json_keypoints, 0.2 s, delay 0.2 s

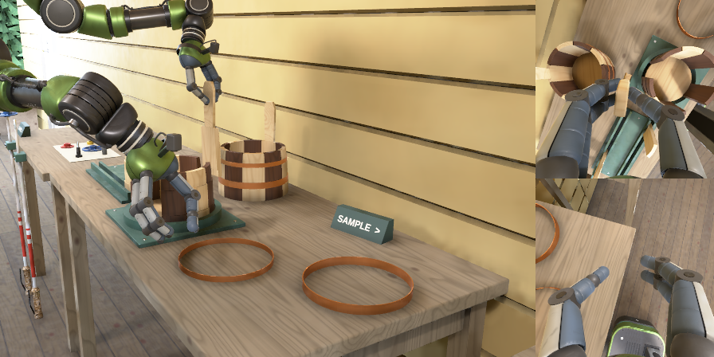R 289 -625 171, 10 -58 -81, -94 -31 11, 43, tips 0 -31 145, 12 30 147, -12 30 147. L 616 -87 290, 20 -27 -94, -94 -33 -10, 4, tips 0 10 144, 12 -11 146, -12 -11 146. Base. Camera -29 -1391 481, 52 81 -27, 84 -54 0
{"right": {"points": [276.7, -555.8, 268.1, 318.7, -615.5, 167.8, 259.2, -635.2, 174.5], "thumb": [0.0, -30.5, 145.0], "index": [11.5, 29.6, 146.6], "middle": [-11.5, 29.7, 146.7]}, "left": {"points": [592.4, -54.1, 403.5, 604.8, -90.8, 289.3, 627.1, -82.9, 291.6], "thumb": [0.0, 10.0, 144.1], "index": [11.5, -10.7, 145.9], "middle": [-11.5, -10.9, 145.9]}, "base": [0.0, 0.0, 0.000]}

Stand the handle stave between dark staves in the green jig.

{"right": {"points": [276.3, -556.0, 268.0, 318.5, -615.7, 167.7, 258.8, -635.4, 174.4], "thumb": [0.0, -30.6, 145.0], "index": [11.5, 29.3, 146.8], "middle": [-11.5, 29.6, 146.4]}, "left": {"points": [578.3, -113.6, 404.2, 582.4, -154.4, 291.0, 602.3, -153.7, 293.2], "thumb": [0.0, -19.4, 125.6], "index": [11.5, 14.2, 132.9], "middle": [-11.5, 13.5, 132.9]}, "base": [0.1, -0.2, 0.000]}
